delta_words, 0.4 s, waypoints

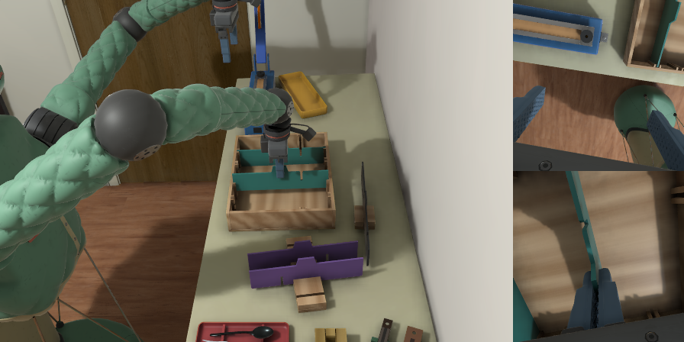R -5 883 1120, 1 100 0, -4 0 -100, 3. L -128 658 1427, 0 100 0, -14 0 -99, 110. Camera 977, -5 61 79, 100 8 0

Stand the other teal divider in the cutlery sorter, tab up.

R right 1 down 10 close 3 L right 0 tipaway 0
